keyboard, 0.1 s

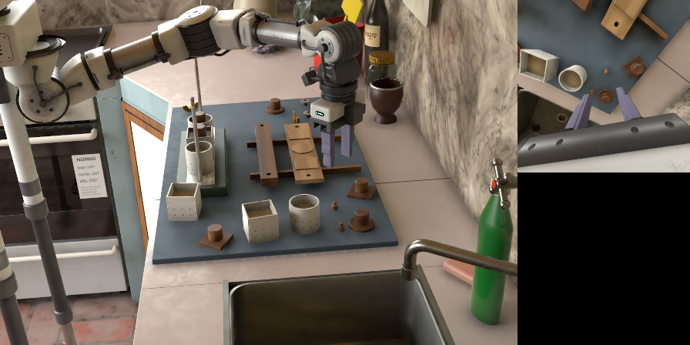R 117 624 1209, -1 100 0, 67 0 75, 46. Base. Camera 767, -3 48 88, 100 6 0

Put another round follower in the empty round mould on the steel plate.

> d11 f12 s12
